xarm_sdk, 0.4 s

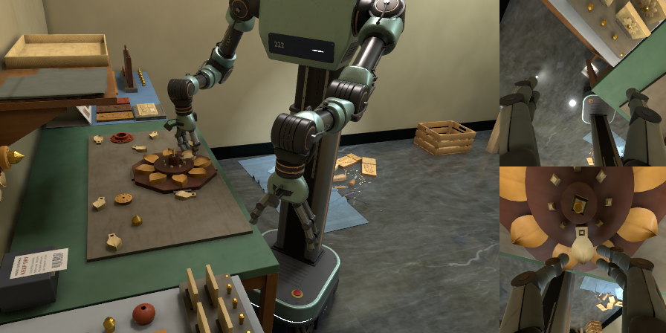R 288 -328 88, -12 4 -99, -29 -96 -1, 40, tips 0 -29 145, 12 28 146, -12 28 147. L 656 237 191, 0 0 -100, 0 -100 0, 126, tips 0 75 145, 12 -74 147, -12 -74 147. Base. Camera 1312 516 720, -77 -44 -47, -52 85 5
right.set_servo_cartesian([287.6, -328.4, 87.6, -179.7, 7.3, -16.8])
right.set_gripper_position(269)
right.move_thumb(0.0, -29.2, 145.2)
right.move_index(11.5, 27.8, 146.3)
right.move_middle(-11.5, 27.9, 146.8)
left.set_servo_cartesian([655.9, 237.0, 190.6, -179.9, 0.1, 0.0])
left.set_gripper_position(850)
left.move_thumb(0.0, 75.1, 145.4)
left.move_index(11.5, -74.1, 146.5)
left.move_middle(-11.5, -74.1, 146.5)
base.move(0.0, 0.0, 0.0)

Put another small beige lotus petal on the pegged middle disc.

right.set_servo_cartesian([303.9, -301.6, 100.4, -180.0, 6.1, -8.0])
right.set_gripper_position(522)
right.move_thumb(0.0, -48.8, 145.3)
right.move_index(11.5, 48.3, 146.4)
right.move_middle(-11.5, 48.4, 146.9)
left.set_servo_cartesian([655.7, 236.7, 190.8, -179.9, 0.1, 0.0])
base.move(0.1, 0.0, 0.0)
